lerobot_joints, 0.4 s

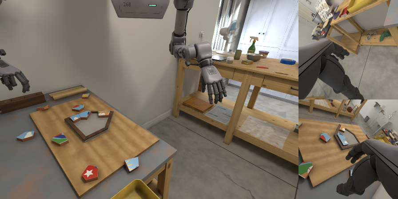R joints -50 95 79 155 -54 -125, 246 -578 177, 0 0 -100, 25 97 0, 66, tips 15 7 124, 24 87 125, 5 88 125, -11 40 66, -27 37 59. L joints -30 4 130 -9 -64 2, 306 321 161, -2 19 -98, -100 -2 1, 96, tips 15 12 123, 26 -105 124, 5 -106 125, -16 -106 122, -40 -102 103. Torso joints 709. Base. Camera 969 -24 485, -89 8 -46, 8 100 3
{"right_j1.pos": -50.4, "right_j2.pos": 95.2, "right_j3.pos": 79.5, "right_j4.pos": 155.3, "right_j5.pos": -53.9, "right_j6.pos": -124.8, "right_grip.pos": 68, "right_thumb_x.pos": 14.8, "right_thumb_y.pos": 6.6, "right_thumb_z.pos": 124.4, "right_index_x.pos": 24.2, "right_index_y.pos": 87.0, "right_index_z.pos": 125.3, "right_middle_x.pos": 5.0, "right_middle_y.pos": 87.5, "right_middle_z.pos": 125.0, "right_ring_x.pos": -11.3, "right_ring_y.pos": 39.8, "right_ring_z.pos": 65.7, "right_little_x.pos": -27.0, "right_little_y.pos": 37.2, "right_little_z.pos": 59.1, "left_j1.pos": -30.0, "left_j2.pos": 4.0, "left_j3.pos": 130.0, "left_j4.pos": -8.9, "left_j5.pos": -64.2, "left_j6.pos": 2.0, "left_grip.pos": 100, "left_thumb_x.pos": 15.0, "left_thumb_y.pos": 12.0, "left_thumb_z.pos": 123.1, "left_index_x.pos": 25.9, "left_index_y.pos": -105.4, "left_index_z.pos": 124.4, "left_middle_x.pos": 5.0, "left_middle_y.pos": -106.2, "left_middle_z.pos": 125.3, "left_ring_x.pos": -16.1, "left_ring_y.pos": -106.3, "left_ring_z.pos": 121.7, "left_little_x.pos": -39.7, "left_little_y.pos": -102.0, "left_little_z.pos": 103.2, "t1.pos": 709.5, "forward.pos": 0.0, "left.pos": 0.0, "turn_left.pos": 0.0}

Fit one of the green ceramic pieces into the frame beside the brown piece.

{"right_j1.pos": -47.7, "right_j2.pos": 89.2, "right_j3.pos": 77.6, "right_j4.pos": 152.7, "right_j5.pos": -56.8, "right_j6.pos": -127.7, "right_grip.pos": 68, "right_thumb_x.pos": 14.8, "right_thumb_y.pos": 6.6, "right_thumb_z.pos": 124.4, "right_index_x.pos": 23.8, "right_index_y.pos": 86.7, "right_index_z.pos": 125.2, "right_middle_x.pos": 5.0, "right_middle_y.pos": 87.2, "right_middle_z.pos": 125.0, "right_ring_x.pos": -11.5, "right_ring_y.pos": 39.9, "right_ring_z.pos": 65.5, "right_little_x.pos": -27.3, "right_little_y.pos": 37.3, "right_little_z.pos": 58.8, "left_j1.pos": -30.0, "left_j2.pos": 4.0, "left_j3.pos": 130.0, "left_j4.pos": -8.9, "left_j5.pos": -64.2, "left_j6.pos": 2.0, "left_grip.pos": 100, "left_thumb_x.pos": 15.0, "left_thumb_y.pos": 12.0, "left_thumb_z.pos": 123.1, "left_index_x.pos": 25.9, "left_index_y.pos": -105.4, "left_index_z.pos": 124.4, "left_middle_x.pos": 5.0, "left_middle_y.pos": -106.2, "left_middle_z.pos": 125.3, "left_ring_x.pos": -16.1, "left_ring_y.pos": -106.3, "left_ring_z.pos": 121.7, "left_little_x.pos": -39.7, "left_little_y.pos": -102.0, "left_little_z.pos": 103.2, "t1.pos": 709.4, "forward.pos": -0.1, "left.pos": 0.2, "turn_left.pos": 0.0}
